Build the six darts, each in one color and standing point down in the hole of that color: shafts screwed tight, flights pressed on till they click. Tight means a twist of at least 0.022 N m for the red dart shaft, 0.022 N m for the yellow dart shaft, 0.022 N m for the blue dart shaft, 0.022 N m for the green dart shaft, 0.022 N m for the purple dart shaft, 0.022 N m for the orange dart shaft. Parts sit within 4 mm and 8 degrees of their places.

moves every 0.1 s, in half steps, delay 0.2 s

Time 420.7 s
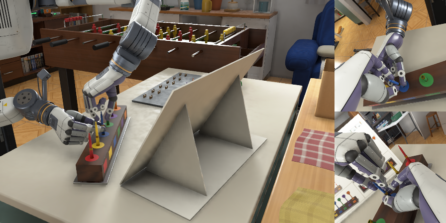C524 R455594440594528518519500402000t515537625i516556625m507544564r490542557l478541552e326598442 L457586440500600501595499532004t515467624i515439626m507457573r490460566l478461559e483511517

L498498498498412500500e494434532
L498500498498424500500
L498498498498446498500
L498500500498466500500
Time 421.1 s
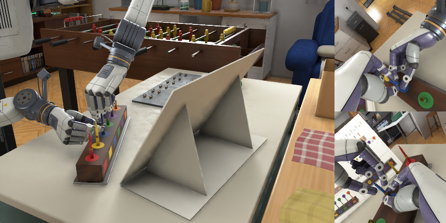C524 R455594440594528518519500402000t515537625i516556625m507544564r490542557l478541552e326599442 L457586440500600501553499585004t515467624i515439626m507456574r490460566l478461559e483502530

L500500500500476500500e478438464
L502500502500478500500e475438460
L502498502500480498500e479454470
L498500502500480500500
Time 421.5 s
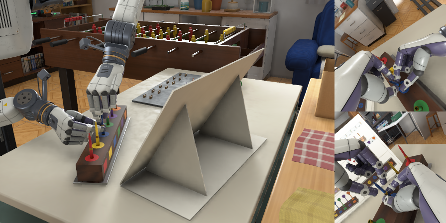C524 R455594440594528518519500402000t515537625i516556625m507544564r490542557l478541552e326598442 L457586440500600500530500595004t515467624i515439626m507456574r490460566l478461559e479487525

L498500502500480502500e501504504
L500502500500478502500e513528522
L502500498500478500500
L502500500500478500500
